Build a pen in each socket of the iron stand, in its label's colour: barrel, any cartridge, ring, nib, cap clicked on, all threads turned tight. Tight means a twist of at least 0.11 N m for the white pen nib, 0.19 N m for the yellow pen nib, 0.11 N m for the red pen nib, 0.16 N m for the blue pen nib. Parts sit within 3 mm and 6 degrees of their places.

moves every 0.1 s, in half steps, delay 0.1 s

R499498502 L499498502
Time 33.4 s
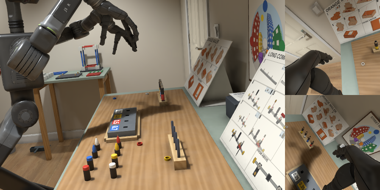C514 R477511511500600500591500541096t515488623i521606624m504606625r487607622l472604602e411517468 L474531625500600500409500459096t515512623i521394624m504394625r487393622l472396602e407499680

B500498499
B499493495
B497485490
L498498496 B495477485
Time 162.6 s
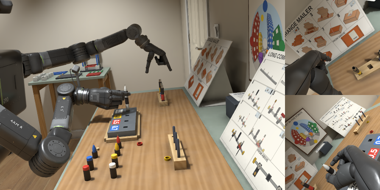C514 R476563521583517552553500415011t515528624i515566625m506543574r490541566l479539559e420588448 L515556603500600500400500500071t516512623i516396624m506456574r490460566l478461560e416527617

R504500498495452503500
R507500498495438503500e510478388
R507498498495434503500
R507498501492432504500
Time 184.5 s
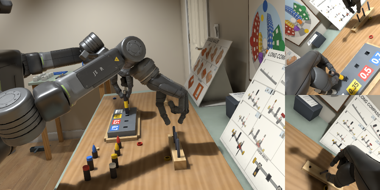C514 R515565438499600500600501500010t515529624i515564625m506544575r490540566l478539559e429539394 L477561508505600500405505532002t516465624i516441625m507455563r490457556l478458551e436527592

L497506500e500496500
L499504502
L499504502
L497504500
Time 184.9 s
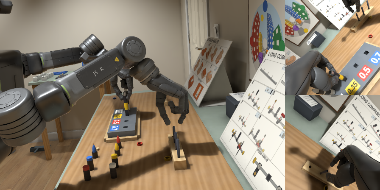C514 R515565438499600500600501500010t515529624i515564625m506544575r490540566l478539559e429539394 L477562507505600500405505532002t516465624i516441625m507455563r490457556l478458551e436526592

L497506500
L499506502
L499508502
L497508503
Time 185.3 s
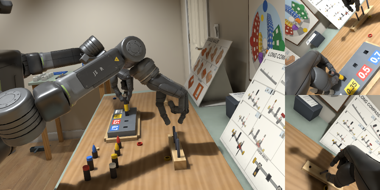C514 R515565438499600500600501500010t515529624i515564625m506544575r490540566l478539559e429539394 L477564507505600500405505532002t516465624i516441625m507455563r490457556l478458551e436527592

L496510502
L497510500
L499510502
L499510502
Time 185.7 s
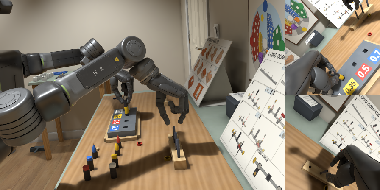C514 R515565438499600500600501500010t515529624i515564625m506544575r490540566l478539559e429539394 L477566507505600500405505532002t516465624i516441625m507455563r490457556l478458551e436529593

L499508502
L497504500
Lt499491497
L499498502
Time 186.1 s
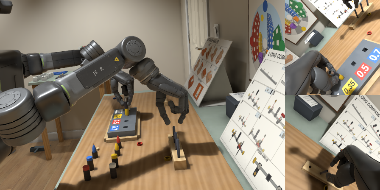C514 R515565438499600500600501500010t515529624i515564625m506544575r490540566l478539559e429539394 L477568507505600500405505532002t516465624i516441625m507455563r490457556l478458551e436530593

L499498502
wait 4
Li502510497
Lt500496499i501505499
Lt500501500i500499500
hold
Lt500502500i500499500
Lt500502500i500498500
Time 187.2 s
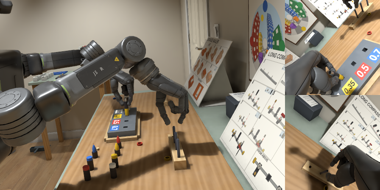C514 R515565438499600500600501500010t515529624i515564625m506544575r490540566l478539559e429539394 L477568507505600500405505532004t516467624i516440625m507455563r490457556l478458551e436530593

Lt500503500i499497500
Lt500504500i499495500m500501504r500500503l500501501
Lt500504500r500501504l501502505
Li500497500m500502505r500502507l500501504
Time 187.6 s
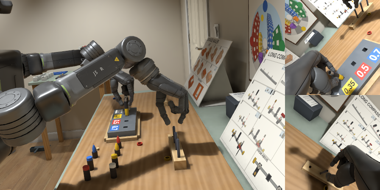C514 R515565438499600500600501500010t515529624i515564625m506544575r490540566l478539559e429539394 L477568507505600500405505532009t515470624i515437625m507456564r490457557l478459551e436530593

Lm499500506l500501503
L497478503500498500500i500499500r499500503l501502503
L499446504499496502500t500501501m500499504r500500502l501501503
L504418514499494502500r500500502
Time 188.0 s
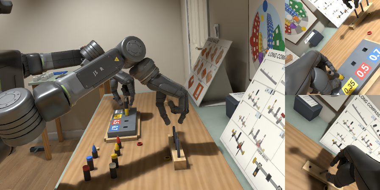C514 R515565438499600500600501500010t515529624i515564625m506544575r490540566l478539559e429539394 L477567507505600500405505531012t515472624i515433625m506457571r490459563l478461556e436529593

L512404527500492503500m500500502
L522414549502490501500r500501501l500500502
L532436572500490500500r500501501
L538468590499490502500e470490547
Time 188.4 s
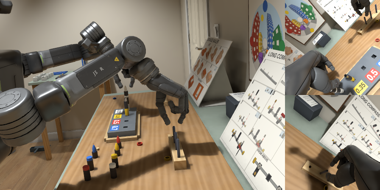C514 R515565438499600500600501500010t515529624i515564625m506544575r490540566l478539559e429539394 L480550512504600500404504526013t515473625i515433625m506457574r490459565l479461559e435521594

L544494599499490502500e466502552
L545510600500490503500
L546516599500490503500
L546514599500490500500
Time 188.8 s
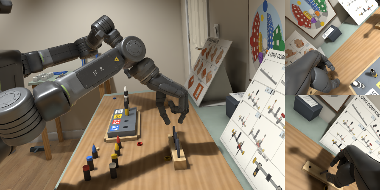C514 R515565438499600500600501500010t515529624i515564625m506544575r490540566l478539559e429539394 L488547531502600500402502519013t515473625i515433625m506457574r490460566l479461560e428521604

L545514598500490500500
L544514599500490500500
L545514598500490500500e478508524
L546516599500488500500e482506519
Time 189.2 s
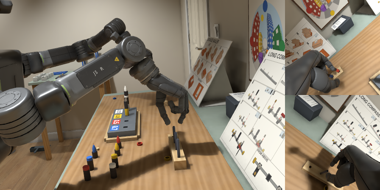C514 R515565438499600500600501500010t515529624i515564625m506544575r490540566l478539559e429539394 L498550552501600500401501512013t515473625i515433625m506457574r490460566l479461560e422525611

L545514598502488501500e487506513
L545514598502490501500e490508510
L545514595500490500500e497506503
L539514585500492500500
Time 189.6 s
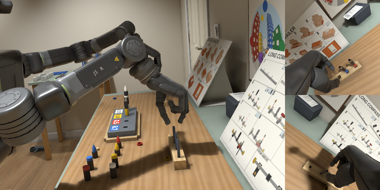C514 R515565438499600500600501500010t515529624i515564625m506544575r490540566l478539559e429539394 L507554572500600500400500505013t515473625i515433625m506457574r490460566l479461560e419526614

L532510569500494500500
L519504546
L508498519
hold
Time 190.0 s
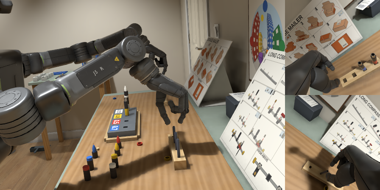C514 R515565438499600500600501500010t515529624i515564625m506544575r490540566l478539559e429539394 L514557587499600500400499500013t515473625i515433625m506457574r490460566l479461560e419527614

hold
hold
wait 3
L498496496
hold
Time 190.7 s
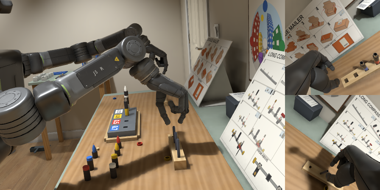C514 R515565438499600500600501500010t515529624i515564625m506544575r490540566l478539559e429539394 L515556587500600500400500500013t515473625i515433625m506457574r490460566l479461560e419527614

hold
hold
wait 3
R497512500
R496526499
